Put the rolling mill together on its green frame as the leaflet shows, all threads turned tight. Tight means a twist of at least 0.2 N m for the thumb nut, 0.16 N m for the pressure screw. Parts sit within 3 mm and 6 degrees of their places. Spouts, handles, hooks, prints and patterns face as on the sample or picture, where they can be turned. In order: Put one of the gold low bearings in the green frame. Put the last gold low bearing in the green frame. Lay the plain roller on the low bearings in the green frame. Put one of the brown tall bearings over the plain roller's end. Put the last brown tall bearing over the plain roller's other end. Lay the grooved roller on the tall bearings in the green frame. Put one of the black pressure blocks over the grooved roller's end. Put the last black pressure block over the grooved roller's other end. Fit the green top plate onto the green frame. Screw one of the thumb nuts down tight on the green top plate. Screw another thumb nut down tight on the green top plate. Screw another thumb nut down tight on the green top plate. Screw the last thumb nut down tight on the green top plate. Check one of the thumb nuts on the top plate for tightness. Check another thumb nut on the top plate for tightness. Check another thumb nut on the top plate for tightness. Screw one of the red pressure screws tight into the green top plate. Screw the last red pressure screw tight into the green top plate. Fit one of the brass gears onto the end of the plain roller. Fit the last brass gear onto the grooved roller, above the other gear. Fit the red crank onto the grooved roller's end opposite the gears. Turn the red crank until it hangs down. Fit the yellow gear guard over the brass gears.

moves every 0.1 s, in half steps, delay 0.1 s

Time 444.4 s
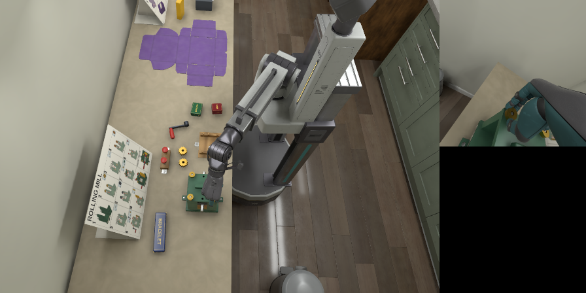C562 R513797352500600500476500403014t508533621i525559622m505565623r492528568l483530558e529749401

R494498502t514528487r500500497l500500499
Rt512522491i497491497m500486494
R494496502t504508498i499497499m500495498r500500499
Rt499500500i500501500m500501500r500500501l500500501
R494496502502500499500t500499500
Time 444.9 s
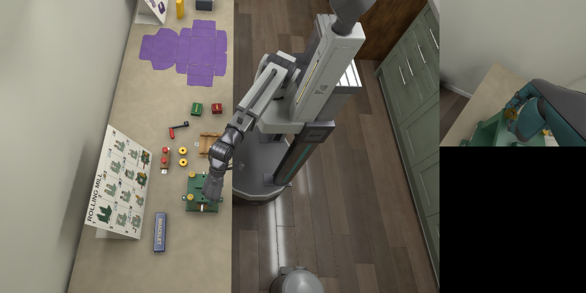C562 R513797352500600500474500403014t508533621i526559622m506565623r492528565l483531556e529749402

R496496501i499500500m500501500
R496490501t501500499i499500500m500501500
R497482503t501498499i499501500m500503500
R497470503500494500500t503494500i499506501m500506500r500500503l500500504
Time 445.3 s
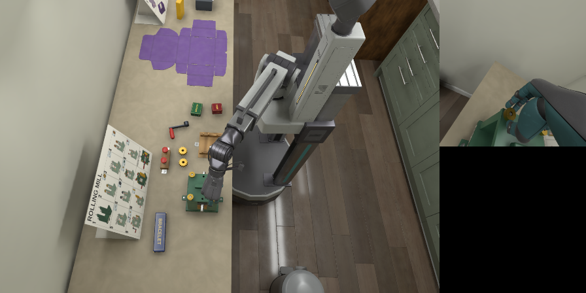C562 R512796352500600500474500403019t507530621i526563623m506566623r492528567l483531557e529748401

R499460504500486500500t505493501i499510500m500507500r500501506l500500505
R497460505500476500500t505496501i499507500m500504500l500499507
R498464507499466498500m500501500l500501508
R497470509499462498500t502500501i499500500m500498500r499502505l499502507
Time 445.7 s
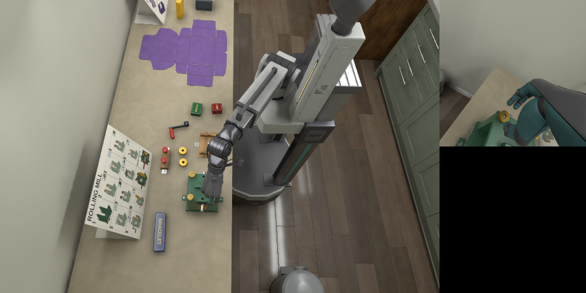C562 R512789352499600500483500401033t512525621i525571623m506573623r492529572l483530562e527742401

R495474510500464500500m500497500
R497480509500472500500t501500500
R496488508499482498500t501500500r500501501l500501502
hold
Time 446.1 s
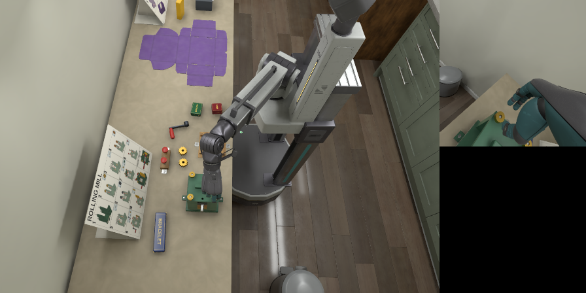C562 R512783354499600500508500400031t514524622i524571623m506571623r491531577l482532569e521738401

R497498503500498500500
hold
hold
Rl501500501 B500499500
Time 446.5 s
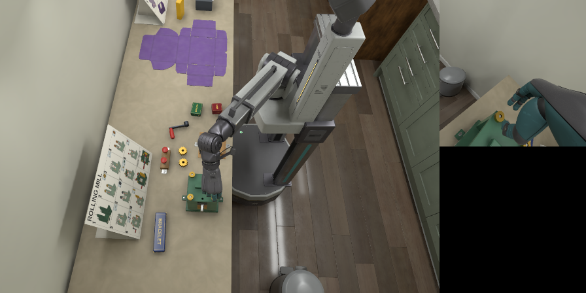C562 R512783354499600500512500401031t515524622i524571623m506570623r491532578l481533570e520737402

B499490500
B498475500
B496462500
B496457500
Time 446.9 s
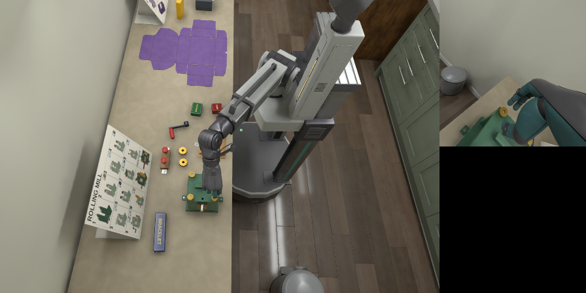C562 R512783360500600501512501401031t515524622i524571623m506570623r491532578l482532570e520737407

B497461501
B498474501
hold
hold
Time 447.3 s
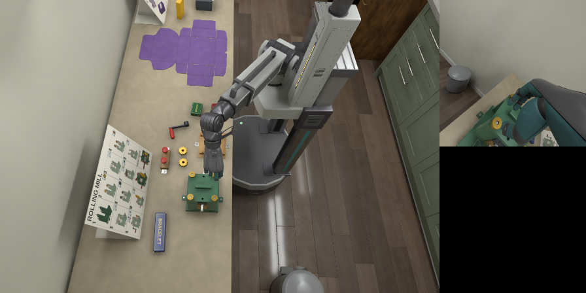C562 R514782376500600500512500401031t515524622i524571623m506570623r491532578l482532570e521738422

hold
hold
R498496507
hold
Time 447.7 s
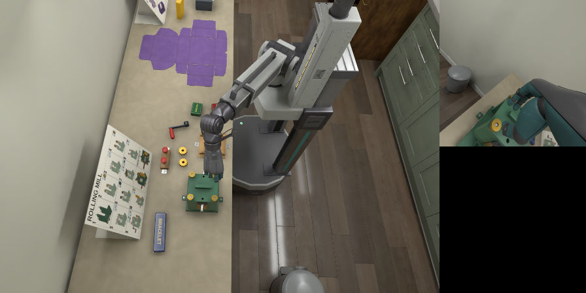C562 R514783374500600500512500401031t515524622i524571623m506570623r491532578l482532570e521737422

hold
hold
R497502505500494500500
R496508508500486500500
R495516510500476500500
